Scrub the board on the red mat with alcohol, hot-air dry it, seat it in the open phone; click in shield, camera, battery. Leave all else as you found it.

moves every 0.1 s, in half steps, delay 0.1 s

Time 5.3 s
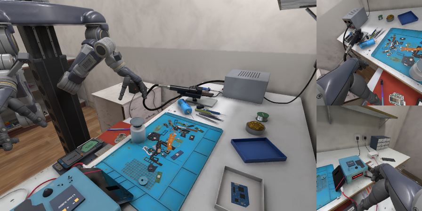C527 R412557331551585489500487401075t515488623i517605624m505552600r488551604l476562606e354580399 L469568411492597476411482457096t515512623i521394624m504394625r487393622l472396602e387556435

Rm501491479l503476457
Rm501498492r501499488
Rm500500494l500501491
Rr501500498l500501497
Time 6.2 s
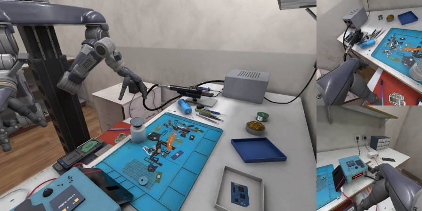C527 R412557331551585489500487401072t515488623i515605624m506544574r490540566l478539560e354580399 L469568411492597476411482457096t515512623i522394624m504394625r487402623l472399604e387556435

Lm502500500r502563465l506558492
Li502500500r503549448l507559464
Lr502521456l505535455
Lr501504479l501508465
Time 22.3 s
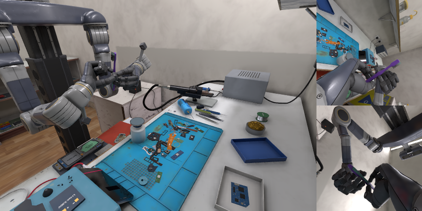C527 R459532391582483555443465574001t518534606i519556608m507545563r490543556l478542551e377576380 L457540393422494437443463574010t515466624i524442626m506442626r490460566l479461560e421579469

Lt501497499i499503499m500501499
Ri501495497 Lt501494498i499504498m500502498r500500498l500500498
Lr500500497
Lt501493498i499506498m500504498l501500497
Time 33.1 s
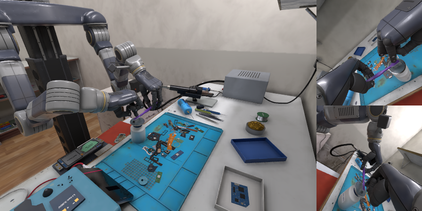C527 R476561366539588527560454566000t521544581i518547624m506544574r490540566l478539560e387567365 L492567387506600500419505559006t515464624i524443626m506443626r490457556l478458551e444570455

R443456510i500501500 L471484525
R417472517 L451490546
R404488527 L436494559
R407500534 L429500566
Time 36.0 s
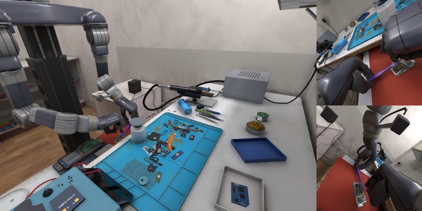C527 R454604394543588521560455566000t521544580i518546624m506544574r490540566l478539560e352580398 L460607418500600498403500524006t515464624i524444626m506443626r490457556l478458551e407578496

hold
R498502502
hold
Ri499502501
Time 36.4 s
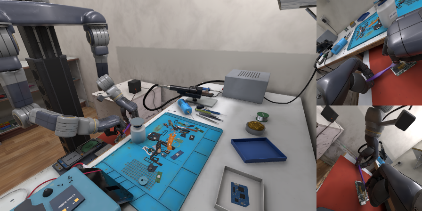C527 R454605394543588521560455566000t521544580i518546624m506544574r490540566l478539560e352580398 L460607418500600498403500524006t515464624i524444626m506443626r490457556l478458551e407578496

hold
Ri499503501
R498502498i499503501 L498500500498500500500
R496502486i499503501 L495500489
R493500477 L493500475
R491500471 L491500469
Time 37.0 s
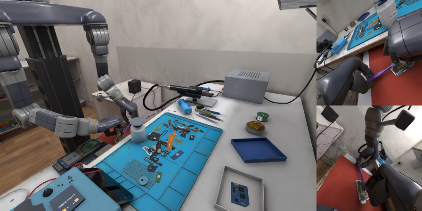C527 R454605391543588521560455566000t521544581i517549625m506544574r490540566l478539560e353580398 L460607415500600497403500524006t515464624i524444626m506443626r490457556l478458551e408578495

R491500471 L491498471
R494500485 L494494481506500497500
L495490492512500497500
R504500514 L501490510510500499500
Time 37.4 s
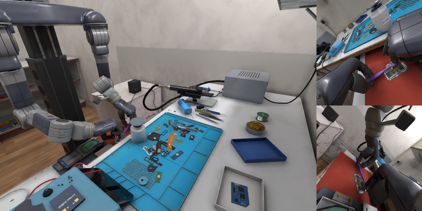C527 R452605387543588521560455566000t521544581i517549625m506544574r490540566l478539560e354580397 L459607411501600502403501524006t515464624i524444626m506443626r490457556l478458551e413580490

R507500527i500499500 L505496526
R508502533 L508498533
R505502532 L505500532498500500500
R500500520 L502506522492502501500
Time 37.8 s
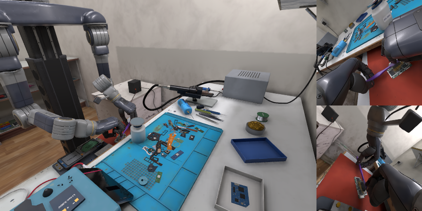C527 R454605393543588521560455566000t521544581i517549625m506544574r490540566l478539560e352580398 L460606417501600503403500524006t515464624i524443626m506443626r490457556l478458551e409579493

R497502506i500498499 L497510510488500501500
R493500491 L493506493492500501500
R491500477 L491500477
R491500469i500497499 L491498469
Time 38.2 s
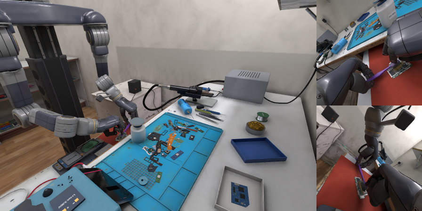C527 R453605391543588521560455566000t521544581i517549625m506544574r490540566l478539560e352580398 L459607416500600497403501524006t515464624i524443626m506443626r490457556l478458551e408578495

R491500471i500497499 L491498471
R494500485i500496499 L494494481506500499500
R498500498i500497499 L497490494512500497500
R504502514i500497499 L501492510
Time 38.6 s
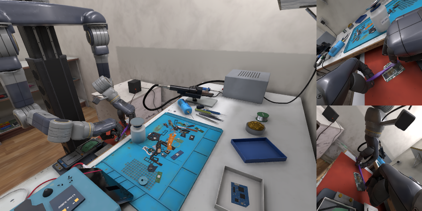C527 R452605387543588521560455566000t521544581i517548624m506544574r490540566l478539560e353580397 L458606411501600502403501524006t515464624i524444626m506443626r490457556l478458551e413580490

R507502525i500498499 L505496526504500500500
R506502534 L508498533
R506502534i500501500 L507500531498500500500
R500502522i500501500 L502506522492500503500
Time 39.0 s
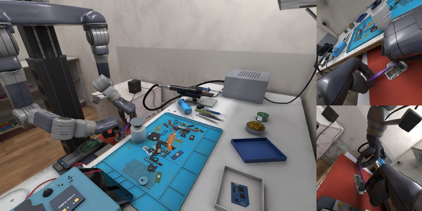C527 R453605393543588521560455566000t521544580i518546624m506544574r490540566l478539560e352580398 L459606417501600503403501524006t515464624i524444626m506443626r490457556l478458551e409579494

R495502507 L495508511488500503500
R493500491 L493506493
R491500477 L491502477
R491500469i499502501 L491500469
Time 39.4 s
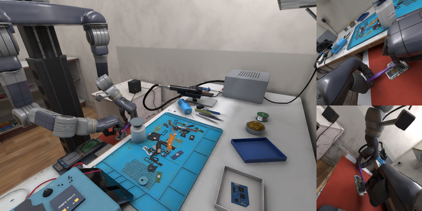C527 R452605391543588521560455566000t521544580i518546624m506544574r490540566l478539560e352580399 L458608416500600497403500524006t515464624i524444626m506443626r490457556l478458551e408578495

R491500471 L491498471
R494500483 L492494481506500499500
R498500498 L497488494510500497500
R504500514 L501492510508500497500
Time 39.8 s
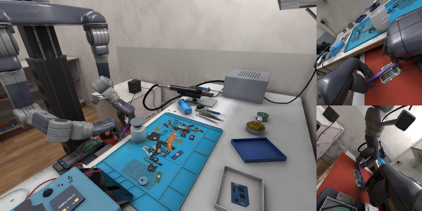C527 R451605387543588521560455566000t521544581i517547624m506544574r490540566l478539560e353580398 L457607411500600501403500524006t515464624i524444626m506443626r490457556l478458551e413579490

R507500527 L505496526
R508500533i499502500 L508498533
R506500534 L507500531
R500500520 L502506520494500501500
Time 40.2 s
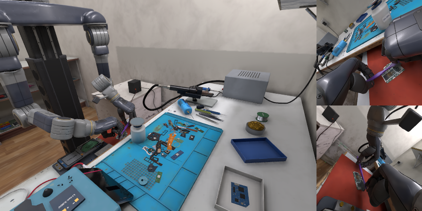C527 R453605393543588521560455566000t521544581i517547624m506544574r490540566l478539560e351580399 L458606417501600503403500524006t515464624i524444626m506443626r490457556l478458551e409579494

R494502505i499503501 L495510509488500503500
R493500489 L491506493490500503500
R491500477i499503501 L491500477t501482493
R491500471 L491500469
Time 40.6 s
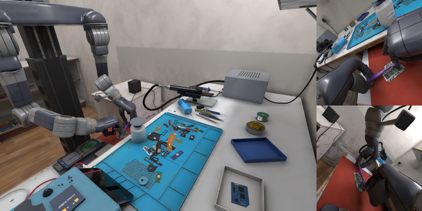C527 R451605392543588521560455566000t521544581i517549625m506544574r490540566l478539560e351580399 L457607416500600497403500524006t515464624i524444626m506444626r490457556l478458551e407578496

R491500471i500501500 L491500469502500500500
R494500483i499500500 L492494481508500497500
R500500498i500499500 L497488494512500497500
R504498516 L501490512
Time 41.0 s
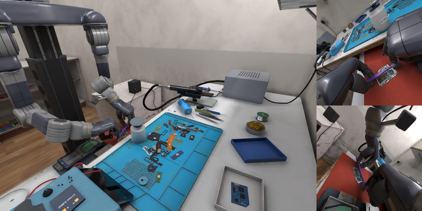C527 R450605387543588521560455566000t521544581i517550625m506544574r490540566l478539560e352580398 L456607412501600501403501524006t514464624i524444626m506444626r490457556l478458551e413579490

R505498528 L505496526
R505500532i500499500 L508500533
R507498529 L507498531
R504484518 L504496518502500498500
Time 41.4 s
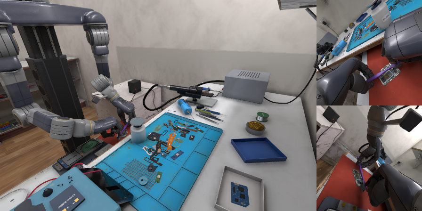C527 R452605393543588521560455566000t521544581i517549625m506544574r490540566l478539560e351580399 L458606417501600503403500524006t514464624i524444626m506444626r490457556l478458551e409579494

R500468504i500499500 L500494504504500498500
R497456490 L498484500508500499500
R494450479i500501500 L501474506508500499500
R492458463 L512468519506500497500t503481494
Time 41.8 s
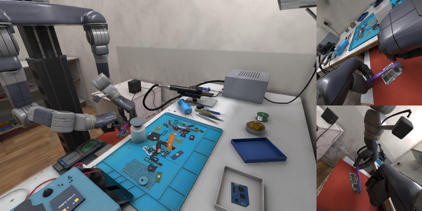C527 R452596392543588521560455566000t521544581i517547624m506544574r490540566l478539560e352580398 L458603419502600507403500524006t514465624i524444626m506444626r490457556l478458551e410579493

R493470454 L521468528506500497500
R495482468 L515482523
R497494490
L498498502
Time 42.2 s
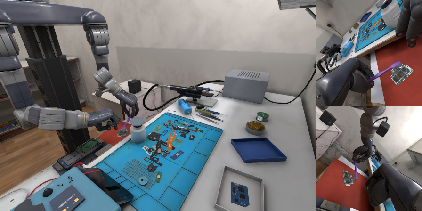C527 R451592385543588521560455566000t521544581i517548624m506544574r490540566l478539560e355580395 L461599423503599510403501524006t514465625i524444626m506444626r490457556l478458551e410579492

hold
R500500504 L498500502
R502504514 L496510515496500500500
R501510528 L491518527492498503500
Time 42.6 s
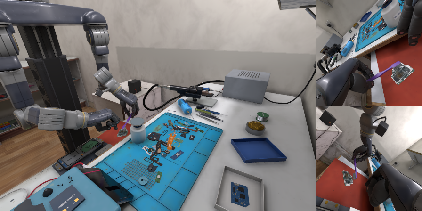C527 R451592386543588521560455566000t521544581i517548624m506544574r490540566l478539560e355580396 L461599423503600509403501524006t514465625i524444626m506444626r490457556l478458551e408579494

R501516546 L490520533490496503500
R502520558 L489520531490496501500
R505520560 L491522525490498501500
R504522558 L496520519492500501500
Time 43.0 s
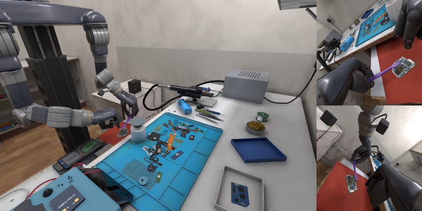C527 R452596396543588521560455566000t521544581i517548624m506544574r490540566l478539560e350580400 L459604430501600502402501522006t514465625i524444626m506444626r490457556l478458551e399575504

R504522554 L497516510494500501500
R503520546 L498514504494498503500
R501518528
R499518508 L498502502500500500500
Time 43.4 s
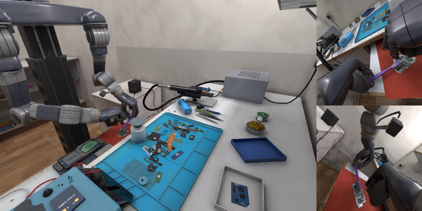C527 R453601407543588521560455566000t521544581i517548624m506544574r490540566l478539560e347579402 L459607431499600498402500521006t514465625i524444626m506444626r490457556l478458551e396573506

R498518502 L498500500
R498516500
R498510500
hold
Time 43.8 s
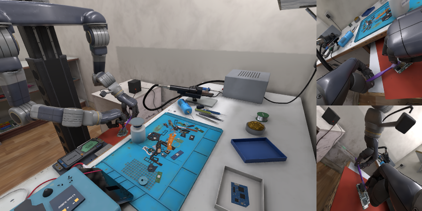C527 R453605407543588521560455566000t521544581i517548624m506544574r490540566l478539560e346579402 L459607431500600498402500521006t514465625i524444626m506444626r490457556l478458551e396573506

Ri499503501
hold
hold
L500500500498500500500
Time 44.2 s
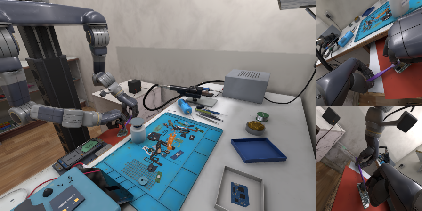C527 R453605407543588521560455566000t521544581i517550625m506544574r490540566l478539560e346579402 L459607431500600498402500521006t514465625i524444626m506444626r490457556l478458551e396573506

R498500500
R497500490 L495500490t504481493m499509496
R494500481i500499500 L492500481
R491500475 L491500475
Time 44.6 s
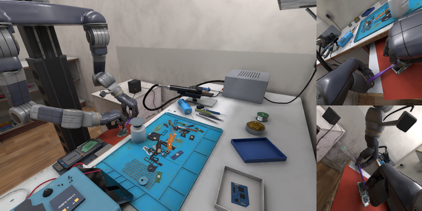C527 R452605405543588521560455566000t521544581i517551625m506544574r490540566l478539560e346579402 L458608429500600497402500521006t515465625i524444626m506444626r490457556l478458551e397574505

R493500477i500498499 L493498475
R495500487i501495498 L494492483510500497500
R498500498i501495498 L497486492518500496500
R501500512i500498499 L501488508512500497500
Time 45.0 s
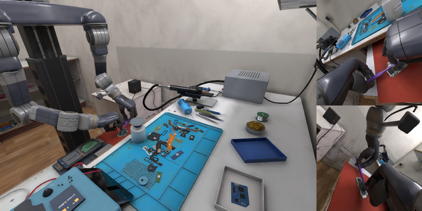C527 R451605402543588521560455566000t521544581i517548624m506544574r490540566l478539560e347579402 L457606425501600504402500521006t515465625i524444626m506444626r490457556l478458551e403576500

R504500522 L504494522
R505502528 L505498528
R505502528i500499500 L505498526
Ri501494498 L504500516
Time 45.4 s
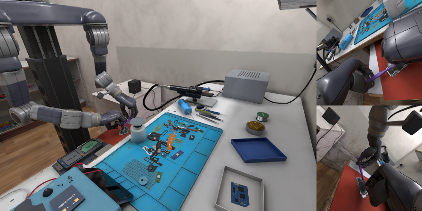C527 R452605406543588521560455566000t521544581i517548624m506544574r490540566l478539560e346579402 L458606430502600505402501521006t515465625i524444626m506444626r490457556l478458551e400575503

R499502506i500498499
Ri501495498
Ri501495498 L498498500
Ri501496498
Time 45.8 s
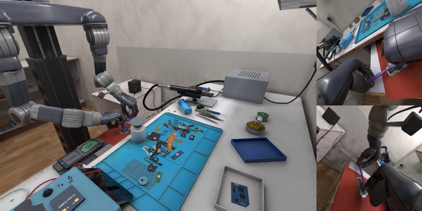C527 R452605407543588521560455566000t521544581i518546623m506544574r490540566l478539560e346579402 L459606431502600505402501521006t515465625i524444626m506444626r490457556l478458551e400575503

R497502494i501495498 L497498492
R496502486i501495498 L494498485
R493504477 L493500477
R491504471i501495497 L491500471t502481493
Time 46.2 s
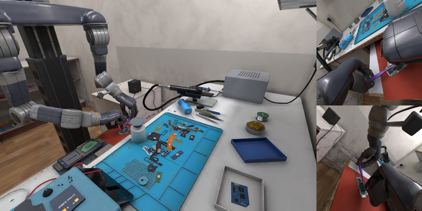C527 R452605403543588521560455566000t521544581i519542622m506544574r490540566l478539560e346579402 L458606427502600505402501521006t515465625i524444626m505444626r490457556l478458551e402576501

R491504469 L490500467
R491504469 L490498467
R494504479i500498499 L494498481
hold
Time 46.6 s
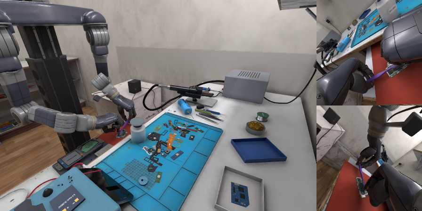C527 R450605398543588521560455566000t521544581i519539620m506544574r490540566l478539560e348579402 L456605422502600505402501521006t514465625i524444626m505444626r490457556l478458551e407578497

Ri500498500
hold
hold
R497504492i500498499 L497500490
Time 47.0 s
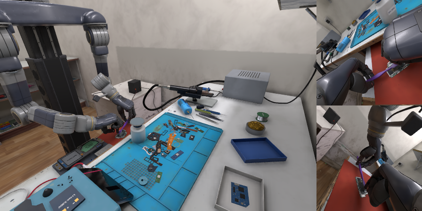C527 R450605398543588521560455566000t521544580i519538620m506544574r490540566l478539560e348579402 L456605422502600505402501521006t514465625i524444626m505444626r490457556l478458551e407578497

R494504483 L494500481
R493504477i500498499 L491498475
R493504475i500499499 L491498473
R494504479 L493498477
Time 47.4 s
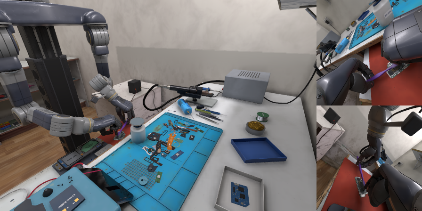C527 R449605392543588521560455566000t521544580i519538620m506544574r490540566l478539560e349579401 L455605416502600505402501521006t514465625i524444626m505444626r490457556l478458551e411579493

R494502485i500501500 L494498483
R497494492i499502501 L497498492498500500500
R500484500i499503501 L500496502494500503500
R505482513i499505503 L506496517492500503500
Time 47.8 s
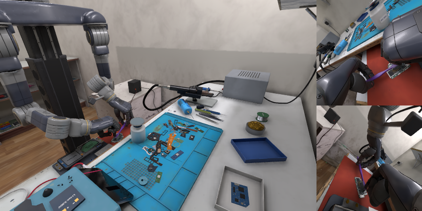C527 R449603391543588521560455566000t521544581i519540621m506544574r490540566l478539560e350580401 L455605415501600503402500521006t514465625i524444626m505444626r490457556l478458551e412579492

R509488525i499507503 L509500529490500501500
R509496531i499506503 L512506533492500501500
R509502529 L511508531494500501500
R506502515 L506504519496500500500
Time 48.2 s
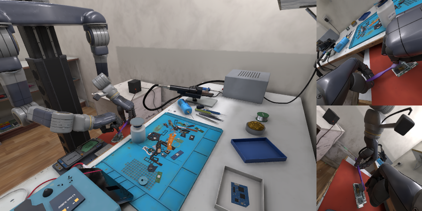C527 R451602397543588521560455566000t521544581i518547624m506544574r490540566l478539560e349580401 L457606421500600497402500521006t514465625i524444626m505444626r490457556l478458551e404577499

R501500506i500501500
Lt504481493
hold
hold
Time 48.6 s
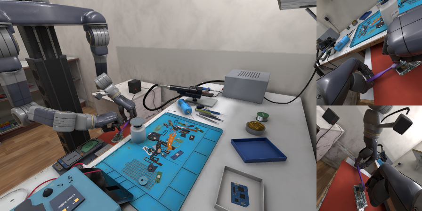C527 R451602397543588521560455566000t521544580i518546624m506544574r490540566l478539560e349579401 L457606421500600497402501521006t514465625i524444626m505444626r490457556l478458551e403577499

hold
L498500500
hold
L498500500
L498500500
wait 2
R488502503 L488500503500502504500
